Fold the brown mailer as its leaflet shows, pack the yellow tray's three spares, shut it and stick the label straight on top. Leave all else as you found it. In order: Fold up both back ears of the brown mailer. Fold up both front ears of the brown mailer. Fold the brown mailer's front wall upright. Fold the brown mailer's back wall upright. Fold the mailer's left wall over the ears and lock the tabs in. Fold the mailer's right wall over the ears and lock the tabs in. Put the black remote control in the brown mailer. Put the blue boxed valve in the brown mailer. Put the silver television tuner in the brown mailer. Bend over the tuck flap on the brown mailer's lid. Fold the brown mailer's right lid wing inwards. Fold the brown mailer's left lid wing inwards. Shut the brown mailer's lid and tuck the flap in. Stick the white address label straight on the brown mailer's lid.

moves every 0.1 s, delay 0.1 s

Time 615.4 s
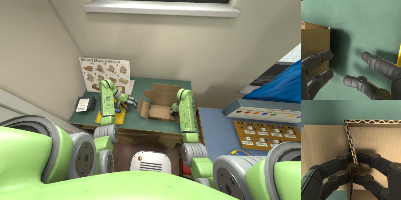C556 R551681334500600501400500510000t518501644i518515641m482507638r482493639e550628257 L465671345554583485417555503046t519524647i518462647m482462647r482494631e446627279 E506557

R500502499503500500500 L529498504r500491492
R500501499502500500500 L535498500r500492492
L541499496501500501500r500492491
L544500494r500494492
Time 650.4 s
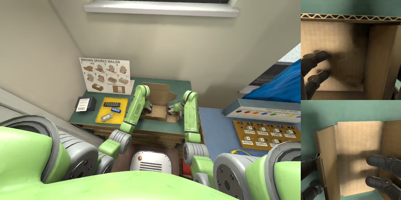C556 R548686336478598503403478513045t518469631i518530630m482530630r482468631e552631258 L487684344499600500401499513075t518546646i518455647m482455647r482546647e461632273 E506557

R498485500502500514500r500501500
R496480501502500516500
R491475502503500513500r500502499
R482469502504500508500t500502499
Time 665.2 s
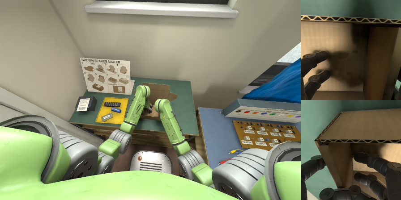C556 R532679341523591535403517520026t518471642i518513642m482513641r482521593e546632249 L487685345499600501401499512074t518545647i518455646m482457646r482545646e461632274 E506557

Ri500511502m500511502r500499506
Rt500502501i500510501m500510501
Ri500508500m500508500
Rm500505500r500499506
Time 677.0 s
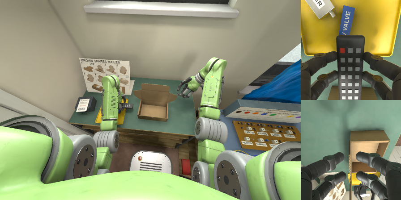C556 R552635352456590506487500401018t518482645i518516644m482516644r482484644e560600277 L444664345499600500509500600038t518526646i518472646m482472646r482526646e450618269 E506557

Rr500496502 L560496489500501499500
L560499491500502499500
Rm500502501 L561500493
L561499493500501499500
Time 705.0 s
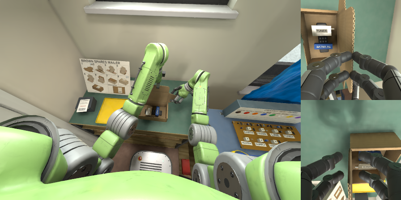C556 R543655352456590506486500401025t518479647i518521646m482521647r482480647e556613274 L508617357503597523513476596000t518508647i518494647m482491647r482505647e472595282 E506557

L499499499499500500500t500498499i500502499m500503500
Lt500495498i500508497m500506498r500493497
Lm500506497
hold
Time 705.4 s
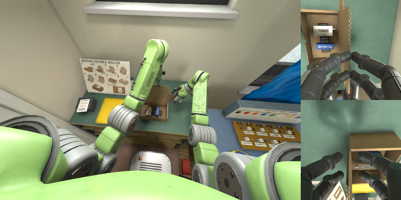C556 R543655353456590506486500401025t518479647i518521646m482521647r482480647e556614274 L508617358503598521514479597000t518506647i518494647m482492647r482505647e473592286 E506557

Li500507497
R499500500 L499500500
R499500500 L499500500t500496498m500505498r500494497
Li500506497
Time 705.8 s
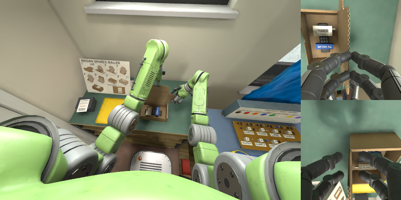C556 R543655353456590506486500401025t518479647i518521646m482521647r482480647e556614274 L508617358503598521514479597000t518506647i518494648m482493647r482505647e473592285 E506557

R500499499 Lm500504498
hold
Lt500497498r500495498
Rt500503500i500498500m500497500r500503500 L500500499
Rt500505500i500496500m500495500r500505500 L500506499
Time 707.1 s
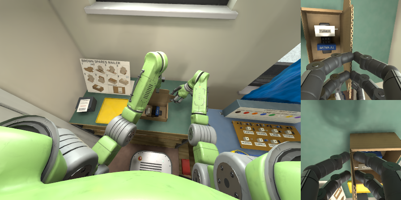C556 R543655353456590506486500401003t518492647i518512646m482511647r482493647e556614276 L507621350504595530513470595000t518509646i518497644m482492646r482505646e470600278 E506557

Rt500499500i500495500r500502499 L497536482504500500500t500497498i500500501
Rt500505498i500493497m500492497r500511495 L498535488505500499500i500501500m500504498
Rt500514493i500482490m500479490r500524487 L499533493506500499500t500498499i500504499m500502499r500496499
Rt500522487i500472483m500470482r500534478 L499530497506500499500
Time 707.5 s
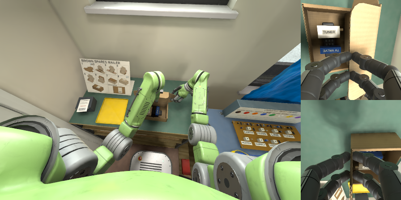C556 R543655354456590506486500401000t518493647i518509647m482510646r482492648e557613275 L506632343505593536512464592000t518508645i518494646m482493646r482504646e465613266 E506557

Rt500522486i500469481m500470481r500536476 L500525500505501499500i500504499m500502499r500498499
Rr500535477 L500516501503500500500t500498499i500505498m500502498
Rr500534477 L500508501502500500500m500502498
Rt500520488 Lt500494498i500509497m500507497r500493497
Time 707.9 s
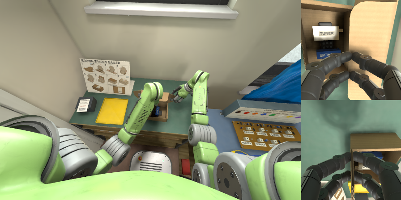C556 R543655353456590506486500401000t518496646i518509646m482507645r482495647e556614275 L506643343506590543512457590000t518508645i518495646m482491646r482504646e462621261 E506557

L500501500500500500500t500493498i500509496m500509497r500493496
Lt500492498i500510496m500510497r500491496
Lt500499501i500499501m500500501r500502501
L499501499t500498501i500500501m500502501
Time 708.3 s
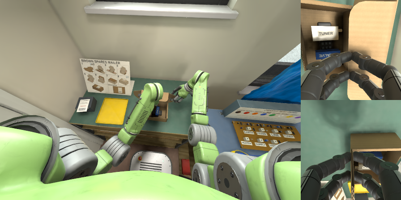C556 R543655353456590506486500401000t518496646i518509646m482507645r482495647e556614275 L506643343506590543512457589000t519507646i518495646m482492646r482504646e461621261 E506557

Lr500501501
R500498499 Lt500498499i500505498m500503499r500497499
Lt500488494i500519490m500516491r500482491
Lt500480488i500531481m500528483r500471482
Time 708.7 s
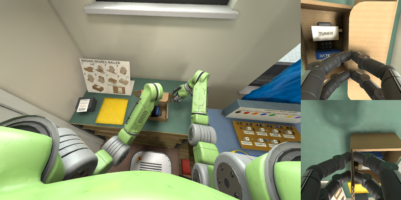C556 R543655353456590506486500401000t518496646i518508646m482507645r482495647e556614275 L506643343506590543512457589000t519506647i518494647m482493647r482506647e461621261 E506557

Lt500479488i500530480m500528482r500471481
Lt500487493i500520488m500518490r500481489
Lt500495497i500510495m500508496r500491496
L498494497t500497498i500507496m500505497r500494497
L494482494t500506499i500497499m500497499r500505499
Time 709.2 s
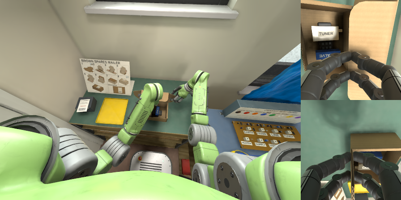C556 R543655353456590506486500401000t518496646i518508646m482507645r482495647e556614275 L506643343506590543512457589000t519506646i518495646m482493646r482504646e461621261 E506557

L487473493499500499500t500514500i500485500m500487500r500516500
L478471494497501498500t500516500i500481501m500484501r500519501
R499499498 L467476499496502495500r500516502
L456486506494503492500t500505501i500493501m500494501r500508501
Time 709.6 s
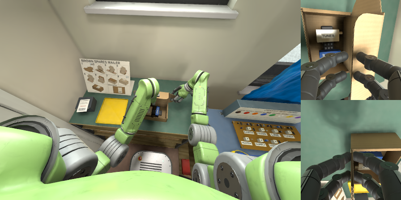C556 R543655353456590506486500401000t518496646i518508646m482507645r482495647e556613275 L501633341508591541512458590018t518519646i518484646m482483646r482516646e460617260 E506557

R499499499 L449493511493504491500t500500501r500502500
L447496513492504491500m500501500r500499500
L452499516491504491500i500501500
L462504521488503491500t500499500
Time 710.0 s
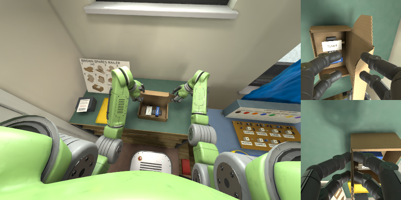C556 R543655353456590506486500401000t518496646i518508646m482507645r482495647e556613275 L481629345522593531512466593030t518523647i518477647m482477647r482523647e454614262 E506557

L473508526486502491500r500499500
L481509528485502492500
L486512528485501493500t500499500i500501500m500501500r500499500
L490515526486501493500
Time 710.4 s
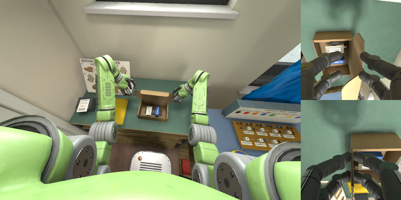C556 R543655353456590506486500401000t518496646i518508646m482507645r482495647e556613274 L468632355536593510513485598028t518522647i518478647m482478646r482522647e449606279 E506557

L496519519490501495500
L505524509495500498500
L512528500
L515528497
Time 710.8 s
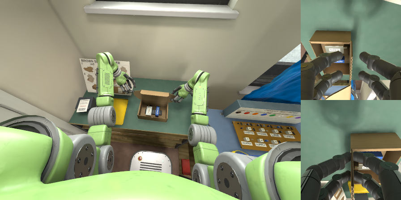C556 R543655352456590506486500401000t518496646i518508646m482507645r482495647e557613274 L467640363544590494514500599026t518521647i518479647m482479646r482521647e447603292 E506557

L515527496500500500500
L513526497
L509520498
L504509498
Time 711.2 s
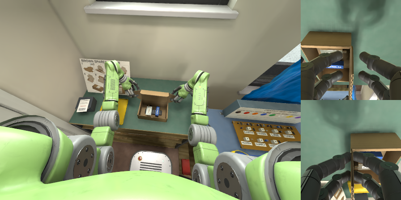C556 R543655353456590506486500401000t518496646i518508646m482507645r482495647e556613274 L473653363544590494514500599026t518521647i518479647m482479646r482521647e449610291 E506557

hold
hold
hold
hold
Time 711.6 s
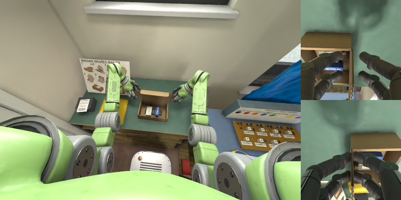C556 R543655353456590506486500401000t518496646i518508646m482507645r482495647e556613274 L474655362544590494514500599026t518521647i518479647m482479646r482521647e450612290 E506557

hold
Ri500469480 L500499498
hold
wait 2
L499499500t500495500i500506500m500505500r500495500
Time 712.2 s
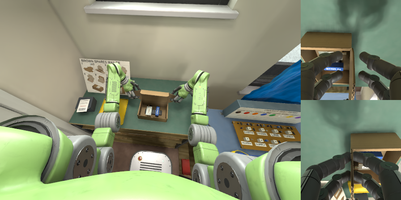C556 R543655353456590506486500401000t518496646i518508646m482507645r482495647e556613274 L474655362544590494514500599026t518521647i518479647m482479646r482521647e450612290 E506557

hold
Lt500495500i500506500m500505500r500495500
Lt500495500i500506500m500505500r500495500
Lt500495500i500506500m500505500r500495500
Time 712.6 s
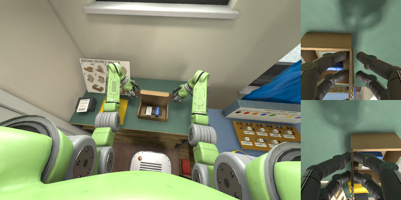C556 R543655353456590506486500401000t518496646i518508646m482507645r482495647e556613274 L474655362544590494514500599016t518516647i518484647m482483646r482517647e450612290 E506557

Lt500495500i500506500m500505500r500495500
Lt500495500i500506500m500505500r500495500
Lt500495500i500506500m500505500r500495500
Lt500495500i500505499m500505500r500494500
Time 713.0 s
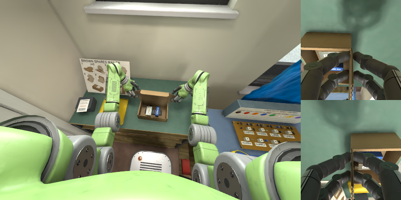C556 R543655353456590506486500401000t518496646i518508646m482507645r482495647e556613274 L474655362544590494514500599002t518509647i518491647m482489647r482511647e450612290 E506557

R500499498500501500500 Lt500500499i500502499m500505500r500494500
R499499495500508500500 L500500496500493500500t500495498i500508497m500505498r500494498
R498499492500516500500 L500500493500485500500t500486493i500521489m500517490r500482490
R496499490500522500500 L500499490500478500500t500478488i500531481m500528482r500472481
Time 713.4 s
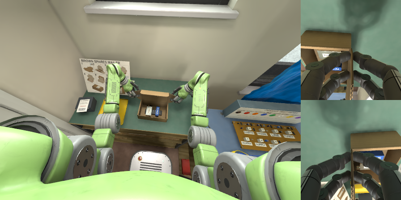C556 R543655351457590509478500402000t518496646i518508646m482507645r482495647e556615272 L474655361544590497506500600000t518508647i518493647m482492647r482507647e449613288 E506557

R495499489500526500500 L501499489500474500500t500476486i500533478m500531479r500469479
R495499489500528500500 L502499489500473500500m500531480r500470480
R494500490500528500500e492509473 L503499489500472500500i500532479r500471481
R493500492500527500500 L505500490500472499500
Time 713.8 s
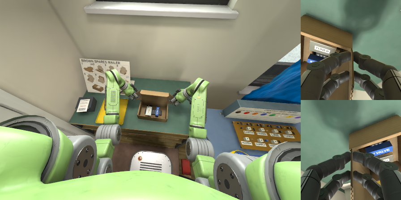C556 R541655348464590526442500418000t518495646i518508645m482507646r482495647e553621261 L474655358541590514468500595000t518507646i518495646m482493646r482506646e450620277 E506557

R492500493500528500500 L506500490500473499500
R491500493501528501500 L506500490501473499500
R491500492501527501500 L508500490502472499500
R490500493502527500500 L509500491502472499500
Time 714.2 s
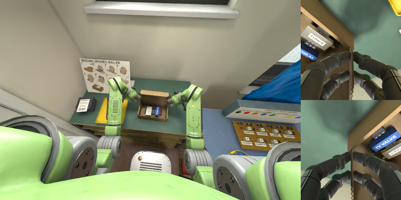C556 R538655346478589539414501449000t518496646i518508645m482507645r482495647e550624250 L476655355532590531432499574000t518507646i518495646m482493646r482506646e452626265 E506557

R490500494502528500500 L509500492502473498500
R489501495502528501500 L509501493502473498500
R489501497503527501500 L509501494503473498500
R489501497504526501500 L510501494504474498500
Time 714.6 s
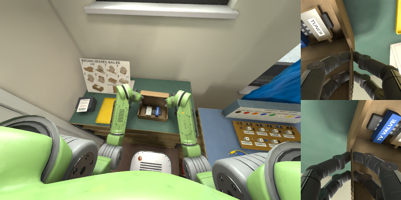C556 R535655344494588547401502483000t518496646i518508645m482507645r482495647e549627244 L478655352520588543410499544000t518507646i518494646m482493646r482506646e453630256 E506557

R489501497505525502500 L509502494505475497500
R491502496507521502500 L508503493507479496500
R492505494511517501500 L506505491510483496500
R494507490515511499500 L503508489515489496500
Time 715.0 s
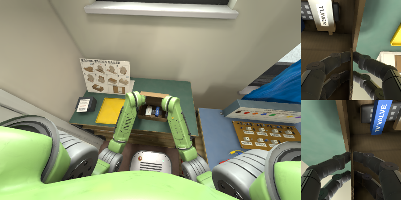C556 R531656343512583554403499523000t518496646i518508645m482507645r482495647e549629241 L482656350504583555400501506000t518507646i518494646m482493646r482506646e452632250 E506557

R497509488519505498500t500520489i500470481m500469481 L501511488519495496500
R498512487522501498500 L499513488522498496500
R498513488523499497500 L498514488523500497500
R499513490521498496500 L498514490522502498500
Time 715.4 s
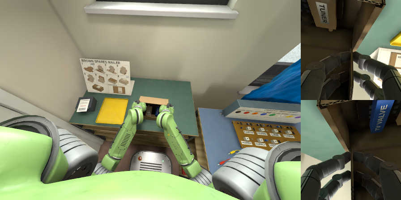C556 R530659339518567572405495529000t518495646i518508645m482507646r482495647e555633228 L482659346503567574400506499000t518507646i518494646m482493646r482506646e444635234 E506557

R500512492518497496500 L498513493519503499500
R499508495511497498500 L499509496511503500500
hold
L500502500
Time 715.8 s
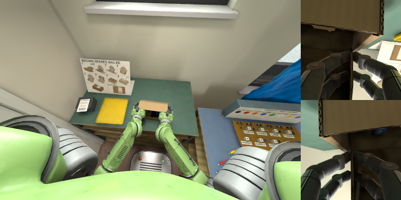C556 R530664337518546587403493524000t518495646i518508645m482507646r482495647e563634220 L481663344507546588400507504000t518507646i518494646m482493646r482506646e436634223 E506557

L500501500501500500500
hold
hold
Lt500482490i500525486m500524486r500476486
Lt500494497i500509496m500509496r500491496
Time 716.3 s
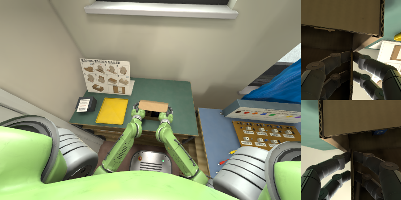C556 R530664336518545587403493524000t518495646i518508645m482507646r482495647e563634219 L481663343507545589400508504000t518507646i518494646m482493646r482506646e436634223 E506557

Lt500501500i500499500m500499500r500501500
Lt500501500m500499500r500501500
Lt500501500i500498500m500498500r500501500
Lt500501500i500498500m500498500r500501500
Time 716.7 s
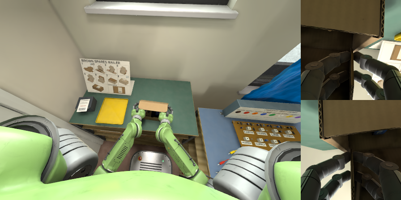C556 R530664336518545587403493524000t518495646i518508645m482507646r482495647e563634219 L481664344507545589400507505001t518510647i518493647m482491646r482509647e435634223 E506557

Lt500505500i500493500m500495500r500505500
Lt500507499i500492500m500494500r500508499
Lt500507499
Lr500503500
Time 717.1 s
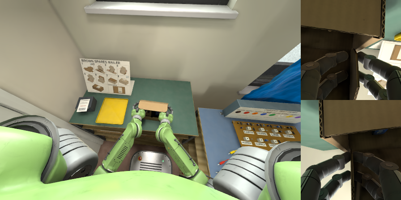C556 R530664336518546587403493524000t518495646i518508645m482507646r482495647e563634219 L481664344507545589400507505014t518517647i518486647m482487646r482514646e436634223 E506557

hold
hold
L498494489500501501500t500503500i500495500m500494500r500505500
L496488477500502502500t500508500i500489500m500489500r500510500
R500500499m500468479 L494485472498503502500m500489500r500510500
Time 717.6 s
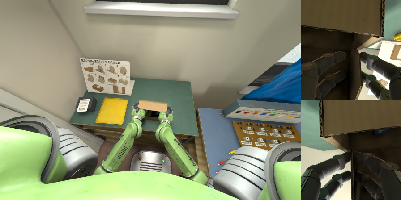C556 R530664336518546587403493524000t518495646i518508645m482507646r482495647e563634219 L481663342508545589400507505021t518520646i518483647m482484646r482517647e434633222 E506557

L492484471495504503500
R500500499501500500500 L487482469488504505500
L484481469481505507500e504488484
L488480477479508512500e517499499
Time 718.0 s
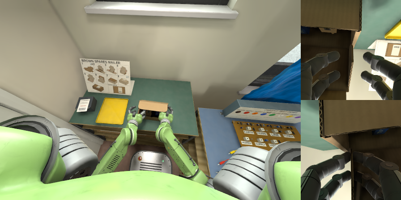C556 R530664336518546587403493524000t518495646i518508645m482507646r482495647e563634219 L478657331510551585400503510037t518527646i518474647m482474646r482526647e428627214 E506557

L496480486480512516500e523509520
R501501500501500500500 L502481494482514519500
L505483500484515521500
R500501500 L506484503485515521500
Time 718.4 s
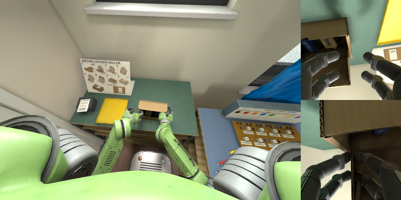C556 R530664336518545588403493524000t518495646i518508645m482508646r482495647e563634219 L474649321506577563405485528038t518527646i518473647m482473646r482527647e435629219 E506557

L507483503485515521500
L509482502486516521500
R500500499501500499500 L509483503486517520500
L510486504486518518500
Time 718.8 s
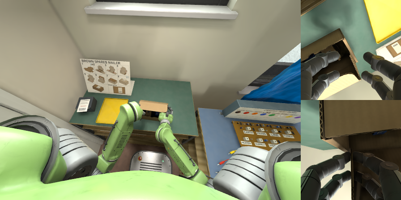C556 R530665336518545588403493524000t518495646i518508645m482507646r482495647e563634219 L477642321492589545423466554038t518527646i518473647m482473646r482527647e444624237 E506557

L513487506486520515500
R500500499 L517490509486523510500e519480527
R500500499501499500500e501500499 L520495511486525504500e519489527
Re501502498 L522498513486526500500e518492527
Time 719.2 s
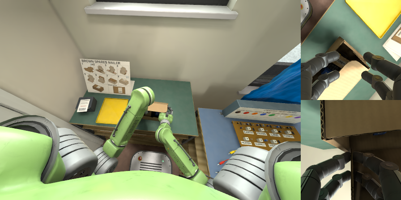C556 R530665336519544588403494524000t518495646i518508645m482507646r482495647e564634219 L482637324483594530452466581038t518527646i518473647m482473646r482527647e453613250 E506557

L523499514486526497500
R500500499 L524500514486526496500
R500500499501500500500 L523501514487525496500e515488530
Re501502499 L523503513488523496500e514490528
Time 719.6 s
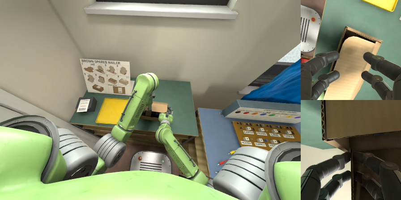C556 R530665336518544588403494523000t518495646i518508645m482507646r482495647e564635219 L493637329493599513486487598038t518527646i518473647m482473646r482527647e460607262 E506557

L523507511490520496500e513491525
L519513506494512497500e509501515
R500500499501500500500e501499499 L514517502e506510506
Re500498499 L507512499e503510501
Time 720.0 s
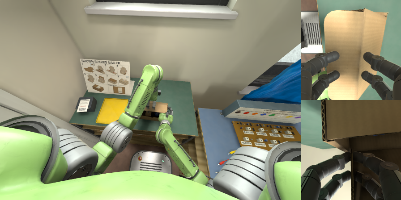C556 R530665336518543588403494523000t518495646i518508645m482507646r482495647e564635218 L503640334499600498514502599038t518527646i518473647m482473646r482527647e466603272 E506557

hold
hold
L500501499
Rt500515492i500477487m500475485r500526484
Rt500505498i500492497m500491496r500510496 L500502499
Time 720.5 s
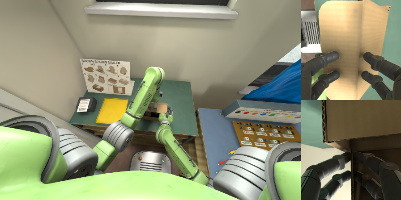C556 R530665336518543589403494523000t518495646i518508645m482507646r482495647e564635218 L505643334500600498514502599038t518527646i518473646m482473646r482527647e467605273 E506557

Rt500499500i500501500m500501500r500499500
Rt500499500i500501500r500499500 L499503498
R499499498t500499500i500502500m500501500r500498500 L499504498
R498494489500499500500t500499499m500501499r500498499 Li500499501
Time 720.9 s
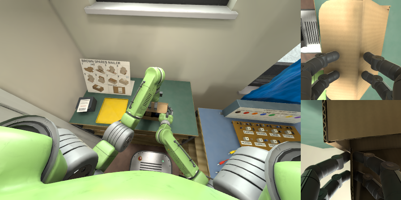C556 R530665336518542589403494523001t518493647i518510646m482510646r482493647e564635218 L505643334500600498514502599038t518527646i518474646m482473646r482527647e467606273 E506557

R497488479499498499500t500494499i500505500m500505500r500493499 L499503499501500500500m500500501
R498485472498498498500t500487499i500512500m500512500r500488499 L499502498503500500500i500498501
R502484470496498498500t500481499i500517501m500520500r500484500 L499503497504500499500
R515486472489500497500t500481500i500518501m500525499r500483500
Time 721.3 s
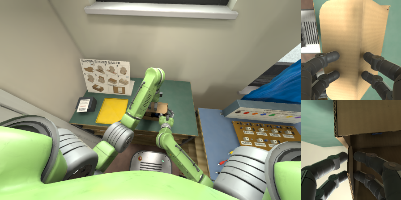C556 R529662330517543589402496521009t518488646i518513646m482513646r482489646e570632215 L505643334500600499514501599038t518527646i518473646m482473646r482527647e467607272 E506557

R527489476482500496500t500490500i500512500m500523498 L499504498501500500500
R531494486478495498500t500497501i500505500m500516499r500493500e481491471 Li500497501
R530497497477489501500e456500473 L499503499m500498500
R524499504480482501500m500502500e442506489 Lm500498500
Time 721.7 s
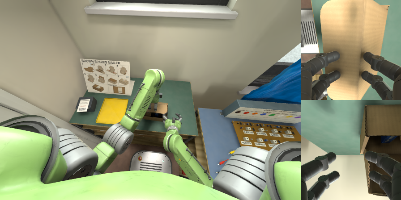C556 R537658318518558579402505518046t518469646i518531647m482539645r482472646e571627206 L505644334500600502515498599037t518527646i518474646m482474646r482527647e466608271 E506557

R517500508484477500500m500491501e446509512 Li500500499
R511501511488473499500m500488502 Li500501500
R506502513491471498500m500489501
R503503513493471497500 Lm500501500
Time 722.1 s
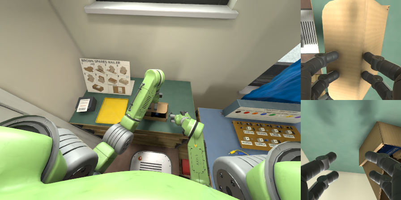C556 R547658320497578562401506488046t518469647i518531647m482539646r482470646e549629209 L505644334500600502514498599039t518527646i518472647m482472647r482527647e466608271 E506557

R501503513494471496500m500497500e498509543
R499503513495470496500e504508544
R498503513496470497500e507503544
R497504513496470497500
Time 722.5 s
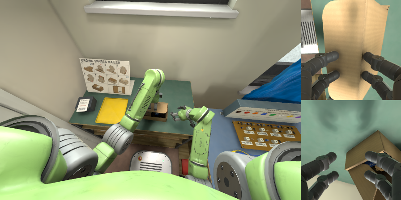C556 R547659326474585545419507442046t518469647i518531647m482531646r482470646e547632227 L505643333500600502514498599039t518527646i518473647m482473647r482527647e466608271 E506557

R496506513495471497500
R492508513495471497500 Li500501499
R488511513496471498500
R485512511497473499500
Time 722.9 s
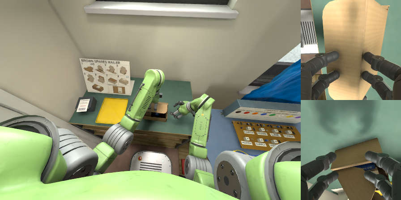C556 R544663332461589524453504412046t518469647i518531647m482531646r482470646e551631245 L505644333500600502514498599038t518527646i518473647m482473647r482527647e466608271 E506557

R485511509497476500500
R490507505498485500500 Li500499500
hold
R499500498501499500500
